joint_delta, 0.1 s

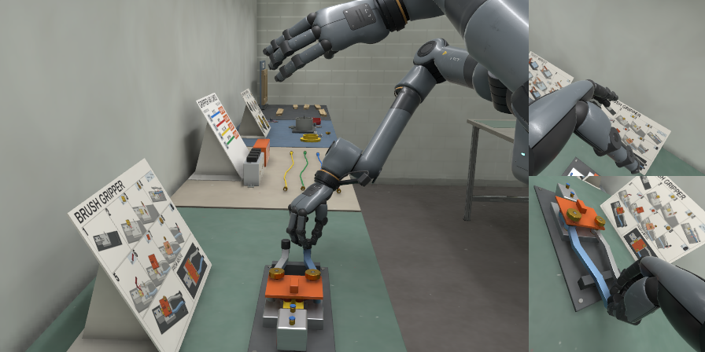R joints 68 95 -111 119 35 -9 49, 497 -311 68, 2 1 -100, 85 52 2, 13, tips 16 32 123, 25 61 124, 6 62 124, -14 43 56. L joints 77 57 -34 119 -127 88 -54, 540 2 500, 49 -68 -55, -80 -60 4, 96, tips 17 13 122, 29 -106 123, 6 -107 125, -18 -107 121. Torso joints 686. Base. Camera 599 853 505, 0 -97 -23, -100 0 0

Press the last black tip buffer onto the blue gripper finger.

R500500500500500500500487t502517494i499491497m500492497r500500500 B500500500
